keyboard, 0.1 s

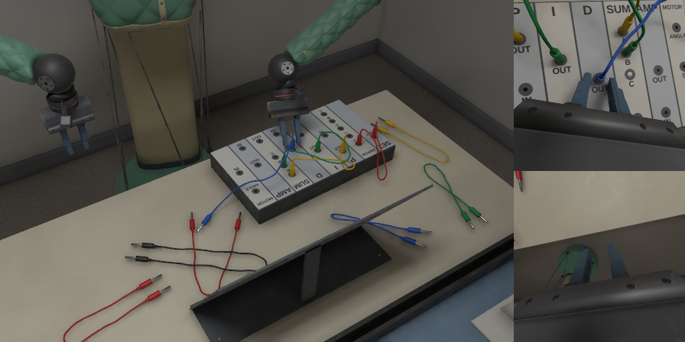R -445 906 1022, 3 100 -4, -85 0 -53, 29. L 100 1055 1211, 13 81 -58, -98 0 -22, 29. Camera 1938, 0 70 72, 100 0 0

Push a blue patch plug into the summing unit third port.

R> d6 f2 i1 e1 l1 L> a1 r6 w2
